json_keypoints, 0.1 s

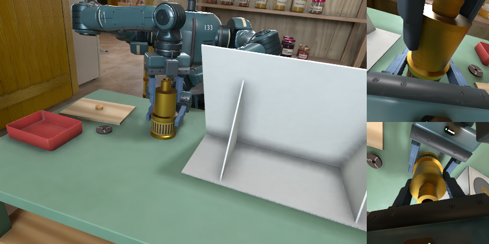R 515 -129 112, 0 0 -100, -22 98 0, 62. L 523 -132 52, 90 -36 -25, -37 -93 0, 74. Base. Camera 1154 -183 364, -88 15 -45, 13 99 9
{"right": {"points": [514.9, -128.5, 231.8, 524.0, -168.6, 111.9, 505.9, -89.1, 111.7]}, "left": {"points": [415.0, -88.4, 82.0, 505.2, -175.6, 52.3, 540.5, -88.1, 52.7]}, "base": [0.0, 0.0, 0.000]}

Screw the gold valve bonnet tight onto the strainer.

{"right": {"points": [515.1, -128.5, 231.9, 505.6, -163.4, 112.0, 524.4, -94.3, 111.8]}, "left": {"points": [414.5, -88.2, 83.0, 507.0, -170.1, 53.5, 538.0, -93.1, 53.6]}}
